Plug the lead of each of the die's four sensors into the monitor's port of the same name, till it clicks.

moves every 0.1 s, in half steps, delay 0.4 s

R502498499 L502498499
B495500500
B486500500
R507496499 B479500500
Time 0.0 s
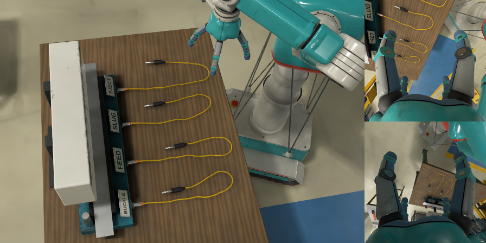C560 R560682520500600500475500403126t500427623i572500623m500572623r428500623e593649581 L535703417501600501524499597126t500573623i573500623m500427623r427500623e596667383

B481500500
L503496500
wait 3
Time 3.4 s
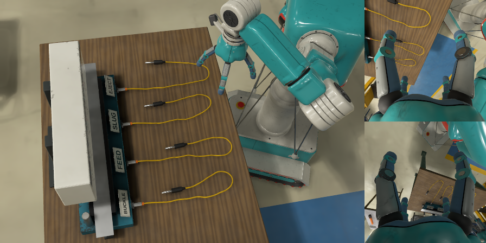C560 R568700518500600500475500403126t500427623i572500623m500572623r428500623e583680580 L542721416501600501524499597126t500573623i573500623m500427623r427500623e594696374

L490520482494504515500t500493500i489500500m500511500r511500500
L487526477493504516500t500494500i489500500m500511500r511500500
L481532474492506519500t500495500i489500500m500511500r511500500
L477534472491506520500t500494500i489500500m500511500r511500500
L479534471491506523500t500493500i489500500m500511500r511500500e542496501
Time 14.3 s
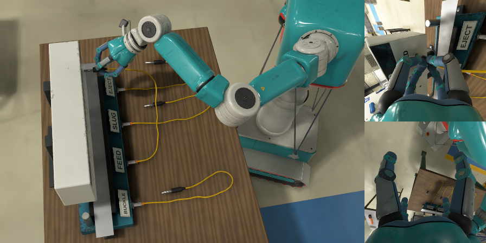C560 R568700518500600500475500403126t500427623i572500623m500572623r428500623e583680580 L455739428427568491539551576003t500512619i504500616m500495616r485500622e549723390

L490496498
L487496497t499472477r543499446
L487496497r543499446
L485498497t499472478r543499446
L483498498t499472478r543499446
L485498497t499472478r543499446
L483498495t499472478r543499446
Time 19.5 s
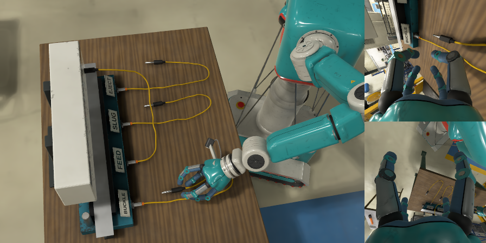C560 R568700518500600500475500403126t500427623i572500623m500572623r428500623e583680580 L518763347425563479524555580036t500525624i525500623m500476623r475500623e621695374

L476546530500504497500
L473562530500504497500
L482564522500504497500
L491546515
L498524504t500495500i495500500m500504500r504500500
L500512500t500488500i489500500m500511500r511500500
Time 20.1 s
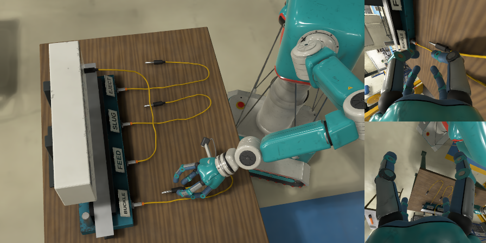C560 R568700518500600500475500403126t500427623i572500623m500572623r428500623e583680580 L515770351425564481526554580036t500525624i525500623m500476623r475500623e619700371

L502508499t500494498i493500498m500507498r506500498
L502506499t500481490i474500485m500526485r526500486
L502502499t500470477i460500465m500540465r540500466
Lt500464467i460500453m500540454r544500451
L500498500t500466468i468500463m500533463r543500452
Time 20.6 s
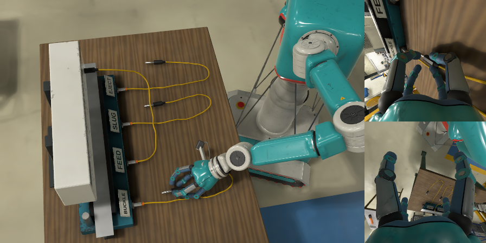C560 R568700518500600500475500403126t500427623i572500623m500572623r428500623e583680580 L513780354426564482528554579021t500517624i517500623m500483623r482500623e615708367

L500484500t500467470i468500465
L500468500
L502450499t500472477i472500472m500529471r541500460
L503446500t500479485i477500479m500525479r538500468
L501464502i478500480m500524480r537500469
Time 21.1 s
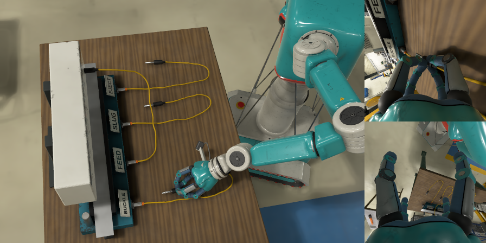C560 R568700518500600500475500403126t500427623i572500623m500572623r428500623e583680580 L513779354426565482528554579004t500513620i504500615m500495616r484500621e615707367

Lr538499467
Lt500481488i480500483m500522483r536499471
Lt500486492i486500490m500516489r530499479
L500492500t500488493i488500492m500514491r528499481
L499468506500502500500r528498481
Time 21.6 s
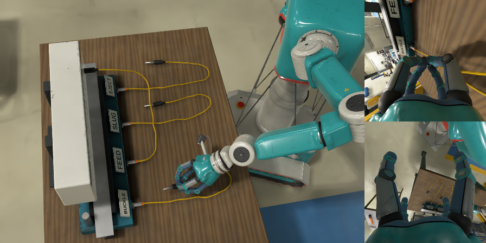C560 R568700518500600500475500403126t500427623i572500623m500572623r428500623e583680580 L513770354426565482528554579003t500511620i503500616m500495616r484500622e617701370

L500438513i487500491r528498481e511470517
L496416527500504500500t500486491r526500483e520474518
L489408537500506500500
L482416551499506498500
L475424567499506498500
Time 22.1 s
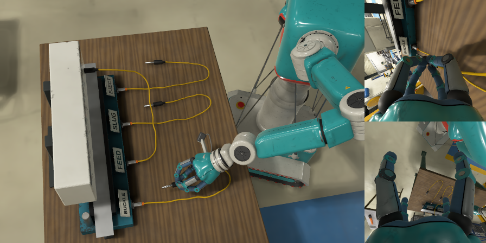C560 R568700518500600500475500403126t500427623i572500623m500572623r428500623e583680580 L513764355426565482528554579005t500512620i504500617m500494617r483500622e618697372

L469442579502506499500
L464458586502506499500
L458474588500506500500
L454482589500506500500
L445486584500506500500
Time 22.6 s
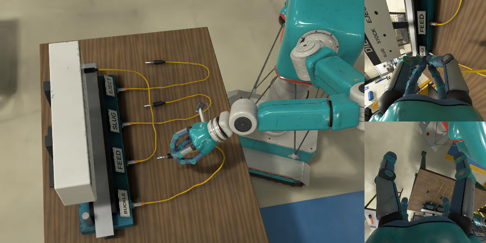C560 R568700518500600500475500403126t500427623i572500623m500572623r428500623e583680580 L508745368425565486532554577004t500512620i504500617m500494618r483500622e620695374

L433486573500506500500
L417488557501506502500
L408492539501504502500
L403496517500504500500
L406496502500504500500e405560516
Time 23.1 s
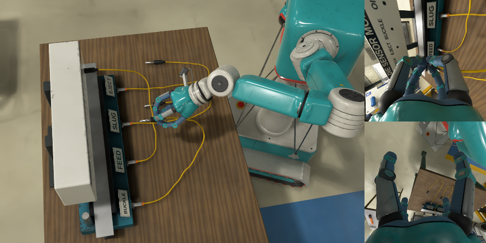C560 R568700518500600500475500403126t500427623i572500623m500572623r428500623e583680580 L493739393425566490538554576004t500512620i504500617m500494618r483500622e600701370

L425496494t500484490i485500488m500518487r529500480e428540520
L451496494t500480486i480500483m500522482r534500475e454522517
L478498495t500481487
Lt500486492i487500491m500515490r527500483
hold
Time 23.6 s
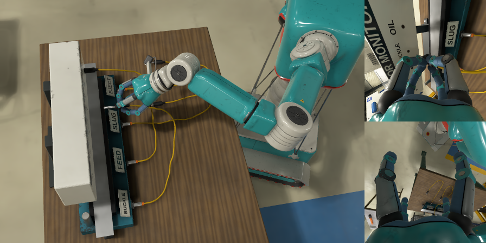C560 R568700518500600500475500403126t500427623i572500623m500572623r428500623e583680580 L470739398425566493540553575004t500512620i504500617m500494618r483500622e577716371

hold
Lt500486491i487500490
hold
hold
hold
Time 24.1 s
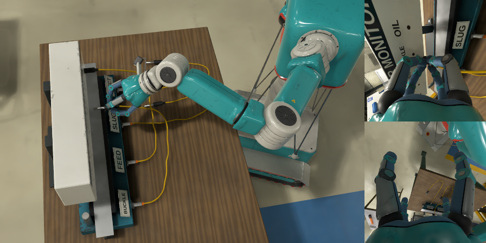C560 R568700518500600500475500403126t500427623i572500623m500572623r428500623e583680580 L466739397425566493540553575004t500512621i504500617m500494618r483500622e571719373

L493496495
L487494493500498500500
L485494494
L486494496
L487496497
L490496498
L493496498
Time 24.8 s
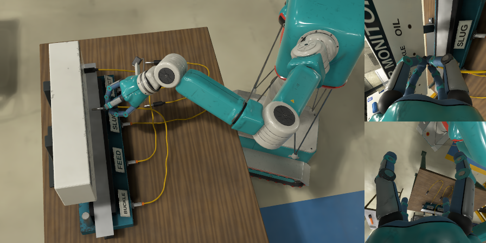C560 R568700518500600500475500403126t500427623i572500623m500572623r428500623e583680580 L464739396425566493540553575004t500511621i504500617m500494618r483500622e569720374

hold
hold
hold
L497498500
L492498496
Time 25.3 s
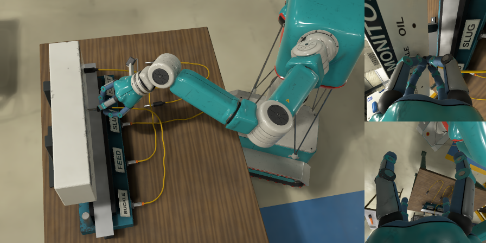C560 R568700518500600500475500403126t500427623i572500623m500572623r428500623e583680580 L460738396425566492539553575004t500511621i504500617m500494618r483500622e567721375

L489496496
L487496497
L485498497t500483488i482500485m500520484r532499477
L485500497t500479484i478500480m500524479r536499471
L486498496t500476481i474500475m500528474r540499465
L483496495t500473478i472500470m500530469r542499459
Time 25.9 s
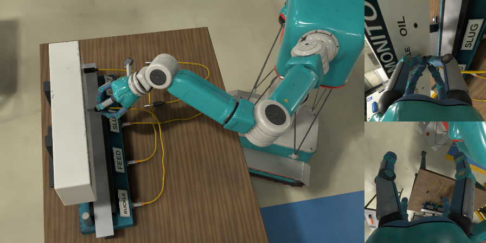C560 R568700518500600500475500403126t500427623i572500623m500572623r428500623e583680580 L459738395425566492539553575004t500511621i504500617m500494618r483500622e565721376

L479498494t500471473i470500464m500533463r544499452
L478498495t500470471i469500461m500534460r545500449
L479498494i469500462m500534461
L482496494t500470472r545499450
L482496494
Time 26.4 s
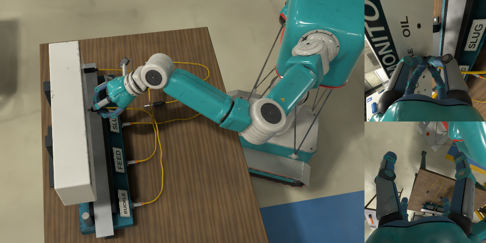C560 R568700518500600500475500403126t500427623i572500623m500572623r428500623e583680580 L456738395426567493540553575003t500511620i503500616m500494617r483500622e562723378

hold
hold
L491496495t500476480i474500473m500528473r539500466
L497496497t500491495i489500493m500512493r517500492
L503496497t500501500i501500500m500500501r500500501
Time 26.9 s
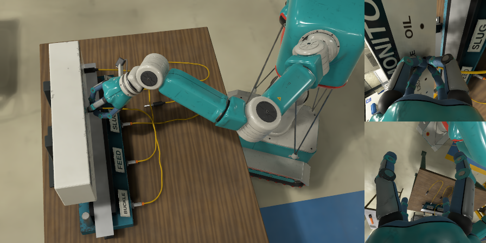C560 R568699518500600500475500403126t500427623i572500623m500572623r428500623e583680580 L454739395426567493540552575003t500511620i503500616m500494617r483500622e560723379

L504496499t500502500i502500500m500499500r498500500
L504498499t500503500i503500499m500498499r498500499
L507498499t500503500i503500499m500498499r498500499
L513496500t500509501i512500503m500491502r494500500
L520494502t500512502i514500505m500489504r493500500
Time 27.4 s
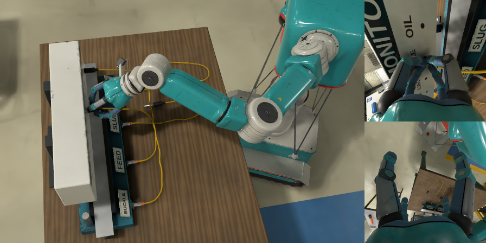C560 R568700518500600500475500403126t500427623i572500623m500572623r428500623e583680580 L454738395425566492539553575008t500513621i505500618m500492619r480500623e561723378

L538486505t500512502i513500505m500489504r496500501
L559478512t500504502i509500504m500492503r500500501
L582472518t500499501i506500502m500495502
L597474524500498500500m500497501
L602486530500494500500
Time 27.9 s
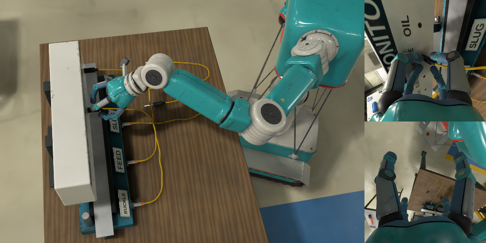C560 R567700518500600500475500403126t500427623i572500623m500572623r428500623e583680580 L459737395425566492539553575031t500526622i519500621m500481621r474500623e565721376

L601502539500492503500
L592526546500492503500m500499500
L579548552500492500500
L567566554500492500500
L560576552501492502500
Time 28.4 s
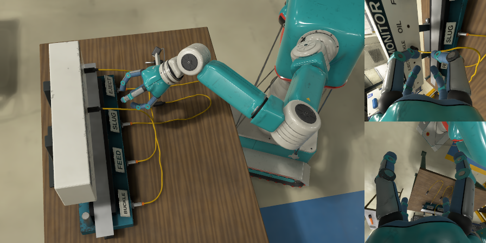C560 R568700518500600500475500403126t500427623i572500623m500572623r428500623e583680580 L483733402424565489536554576035t500525623i524500623m500476623r475500623e584710369

L555582548501492502500
L550582542501492502500
L538570534500492500500
L526550523498492501500
L514524511
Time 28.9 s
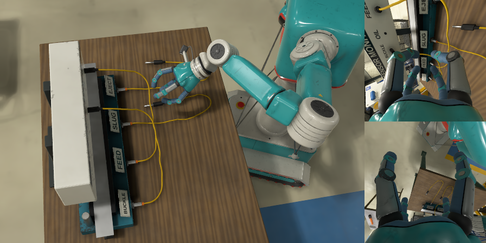C560 R568700518500600500475500403126t500427623i572500623m500572623r428500623e583680580 L502751416425563484529555578036t500525623i524500623m500476623r475500623e588708369

L505506503501498502500
hold
hold
hold
L496514514499500498500
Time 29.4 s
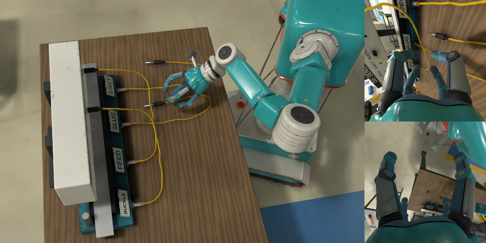C560 R568700518500600500475500403126t500427623i572500623m500572623r428500623e583680580 L508763421425562479524555580036t500525623i524500623m500476623r475500623e581714369

L490530526500500497500
L478542530e446548513
L471544524500502497500
L467534514
L468528502
L476524499
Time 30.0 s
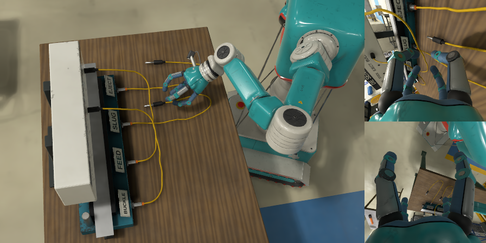C560 R568700518500600500475500403126t500427623i572500623m500572623r428500623e583680580 L506767425426564480525555580036t500525623i524500623m500476623r475500623e574722371

L486522499
L496516498
L500512497t500496500i496500500m500504500r505500500
L502508499t500489500i489500500m500511500r511500500
L500506500t500489495i484500493m500516493r516500493
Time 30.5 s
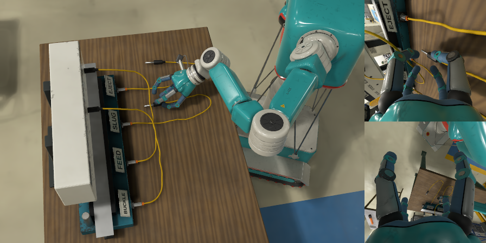C560 R568700518500600500475500403126t500427623i572500623m500572623r428500623e583680580 L498777427426564480526554580036t500525623i524500623m500476623r475500623e568729373

L501504502t500476485i466500477m500534477r534500477
L503502500t500472479i464500469m500536469r538500467
L502500499t500474482i475500479m500525479r535500471
L502496499i478500482m500523481r534500472
L502484499
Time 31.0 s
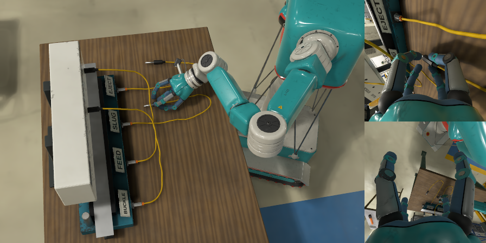C560 R568700518500600500475500403126t500427623i572500623m500572623r428500623e583680580 L498780427426564480526554580015t500517622i512500620m500488620r484500622e567731373

L506466501
L528452506
L549448509
L538464505
L516484500
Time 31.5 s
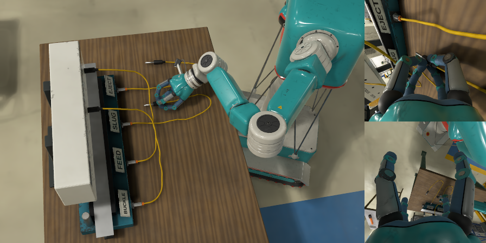C560 R568700518500600500475500403126t500427623i572500623m500572623r428500623e583680580 L498779427426565480526554580007t500515621i504500615m500495616r485500621e568729373

hold
hold
L503468495
L504436486
L505412475
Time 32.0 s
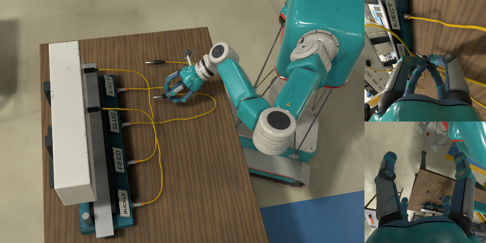C560 R568700518500600500475500403126t500427623i572500623m500572623r428500623e583680580 L505770428426564480526554580007t500515621i504500615m500495616r485500621e571724372

L505406462502502499500
L504410448
L503420433500502500500
L500436418
L498454406e595452505
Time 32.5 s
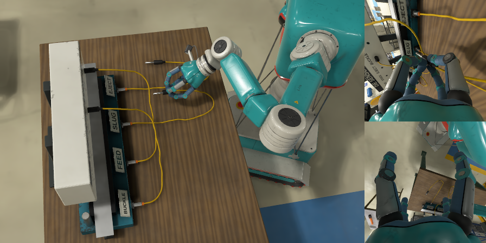C560 R568700518500600500475500403126t500427623i572500623m500572623r428500623e583680580 L505757424426564481526554580007t500515621i504500615m500495616r485500621e580714370

L498474399499502498500e582466508
L495486396
L494492394
L494494394500502500500
L493494397
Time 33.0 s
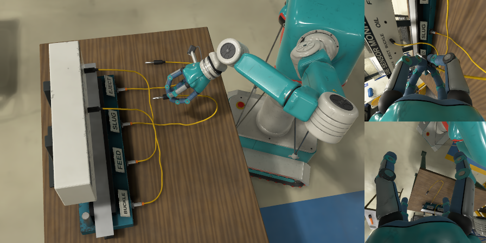C560 R568700518500600500475500403126t500427623i572500623m500572623r428500623e583680580 L505741406426565482528554580007t500515621i504500615m500495616r485500621e601701370

L489494398
L478494400
L464496403500502500500
L446496415
L429498429499502498500
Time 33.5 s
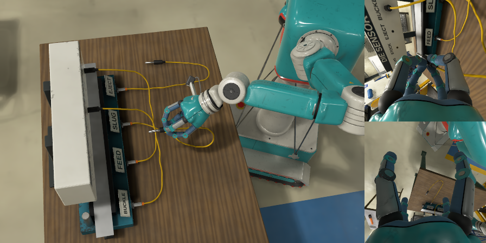C560 R568700518500600500475500403126t500427623i572500623m500572623r428500623e583680580 L503739378426565483529554579007t500515621i504500615m500495616r485500621e614696372

L415498446t500474481i476500479m500525478r536501470
L409498461t500472479i474500476m500527475r538501466
L427498477t500469475i471500471m500530470r540501460
L451498488t500467470i469500464m500532463r542501453
L479496494t500468471r542501453
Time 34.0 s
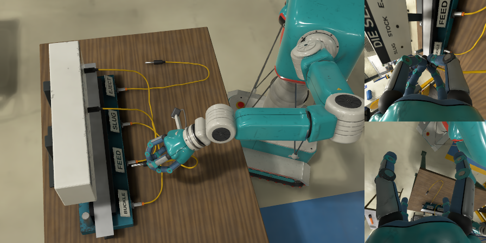C560 R568700518500600500475500403126t500427623i572500623m500572623r428500623e583680580 L489739352426566484531554579007t500515621i504500615m500495616r485500621e598705368

L495496497i469500465m500532464r542501453
Lr543501453
hold
hold
L493494495500502503500
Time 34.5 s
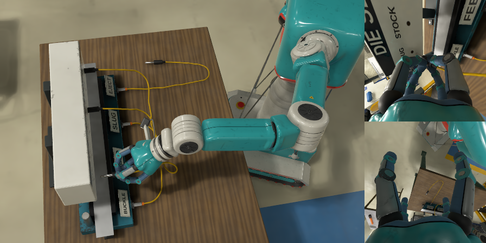C560 R568700518500600500475500403126t500427623i572500623m500572623r428500623e583680580 L474739348426566484531554578005t500514620i504500615m500495616r485500621e585711369

L487492493501504504500
L485492494
L486494496
L487496497
L490498498
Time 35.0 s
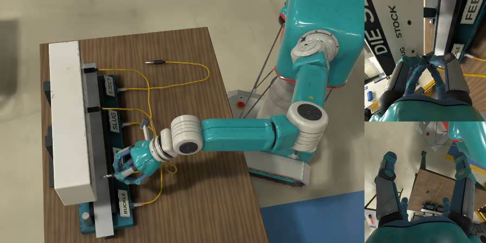C560 R568700518500600500475500403126t500427623i572500623m500572623r428500623e583680580 L474739347426565484531554578005t500513620i504500616m500495616r485500621e585711369

L493498498t500469473r543501452
hold
hold
hold
L497496500
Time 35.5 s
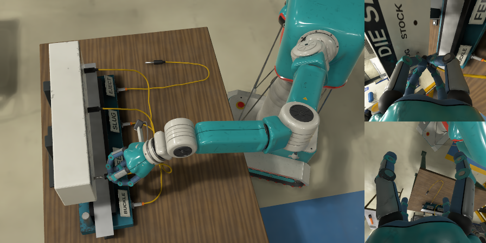C560 R568700518500600500475500403126t500427623i572500623m500572623r428500623e583680580 L470738346425564485531554578004t500513620i504500616m500495616r485500621e580714370

L490496498
L487496497
L487496497
L485498497
L479498496
L476498496
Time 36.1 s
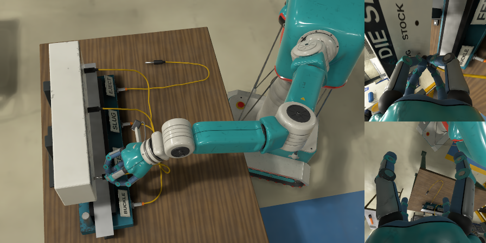C560 R568700518500600500475500403126t500427623i572500623m500572623r428500623e583680580 L468739346425565485531554578004t500513620i504500616m500495616r485500621e578715370

L479498496t500470474r543500451
L476496496t500469473
L472496494
L469498494
L468498495
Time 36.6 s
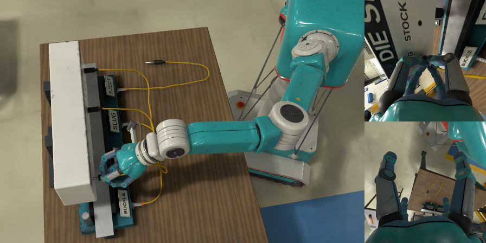C560 R568700518500600500475500403126t500427623i572500623m500572623r428500623e583680580 L466739346426565485532554578004t500513620i504500616m500495616r485500621e575716371

L479498496
hold
hold
hold
L493496498t500483488i481500484m500520484r529500480
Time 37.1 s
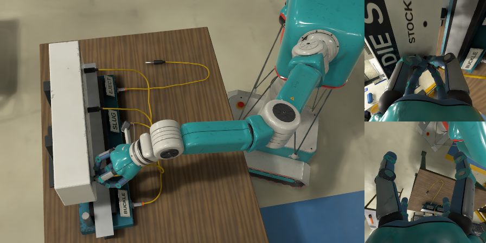C560 R568700518500600500475500403126t500427623i572500623m500572623r428500623e583680580 L463739345426566485532554578004t500513619i504500616m500495616r485500621e570718373

L499496498t500499500i499500500m500501500r501500500
L502496499t500501500i501500500m500499500r499500500
L503498500t500503500i502500500m500498500r498500500
L506500501t500503499i502500499m500498499r498500499
L507500499t500503499i502500499m500498499r498500499
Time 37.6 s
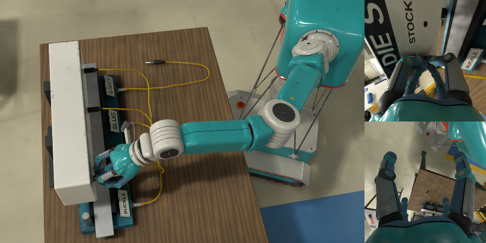C560 R568700518500600500475500403126t500427623i572500623m500572623r428500623e583680580 L463738345425565485531554578006t500513619i505500616m500494617r484500622e571717373

L511496501t500502500
L518492503t500502500i501500500
L536486507
L556478511t500500501i505500502m500496502r499500501
L576472521t500502502i510500504m500491504r497500501
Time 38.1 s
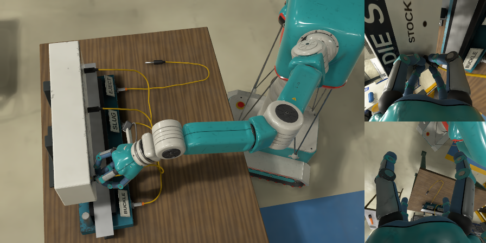C560 R568700518500600500475500403126t500427623i572500623m500572623r428500623e583680580 L464738346425564485531554578014t500518619i509500616m500490617r480500621e573717372

L587472535t500504503i512500505m500489505r497500501
L585478554t500504502i510500504m500490504r497500501e594456495
L575486573t500503502i507500503m500493503e580468500
L554500588t500502501
L534510596500502500500i503500502
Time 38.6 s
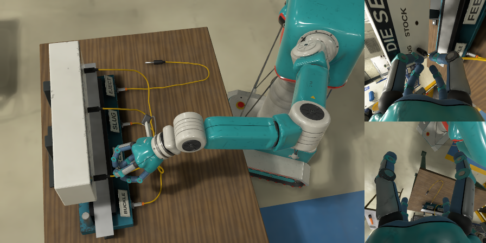C560 R568700518500600500475500403126t500427623i572500623m500572623r428500623e583680580 L480733350425564485531555578024t500521621i517500620m500483620r477500622e592707368

L521518602t500501500i502500501m500498500
L512520604500504500500
L507522603m500499500
L507520603
L507522603500502500500
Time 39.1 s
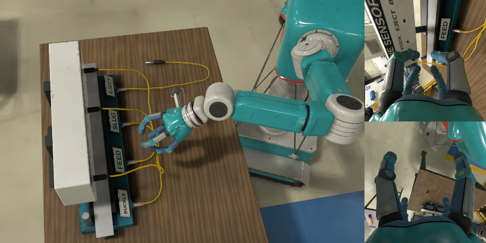C560 R568700518500600500475500403126t500427623i572500623m500572623r428500623e583680580 L493734373424564485531555578034t500524623i524500623m500476623r476500623e605701369

L507522603
L508524602500502500500
L507524600501502502500
L507528600501504502500
L507530600
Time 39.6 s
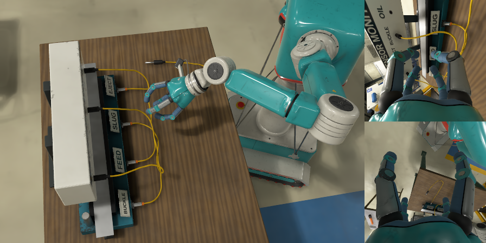C560 R568700518500600500475500403126t500427623i572500623m500572623r428500623e583680580 L494740401424564487533555577036t500525623i525500623m500475623r476500623e596704369

L507534597500502500500e407548525
L507536597500502500500e404550534
L507538597e403552546
L507542595500502500500
L506542596
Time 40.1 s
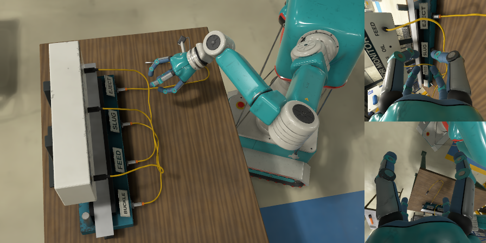C560 R568700518500600500475500403126t500427623i572500623m500572623r428500623e583680580 L496749428424563489534555576036t500525623i525500623m500475623r476500623e574716372

L506540593501502502500
L507534575501504502500
L506524552
L504510527
hold
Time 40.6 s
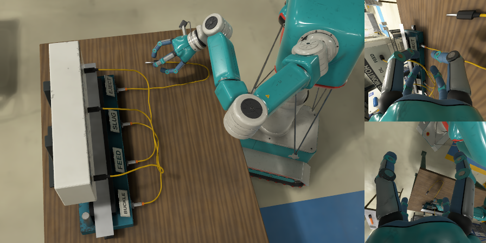C560 R568700518500600500475500403126t500427623i572500623m500572623r428500623e583680580 L498760454423563490535555576036t500525623i525500623m500475623r476500623e550730388

L500498500
hold
L502498499
hold
hold
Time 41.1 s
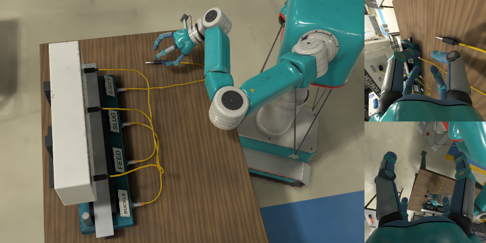C560 R568700518500600500475500403126t500427623i572500623m500572623r428500623e583680580 L498764461423563491536555575036t500525623i525500623m500475623r476500623e545734394

L498520520
L496544537500502497500
L495560535
L496558524499502498500
L500546513
L501526504t500496500i495500500m500504500r504500500
L503512500t500489500i489500500m500511500r511500500
